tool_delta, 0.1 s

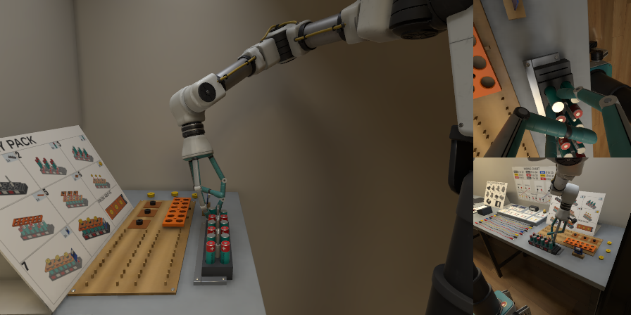R -57 284 640, 25 95 -20, 75 -32 -58, 42, tips 0 53 154, 14 6 202, -13 5 202. Base. Camera 351, 1 21 98, 100 -5 0

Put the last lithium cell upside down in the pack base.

R499498507493500500485t500500500i494499499m506499498 B500500500
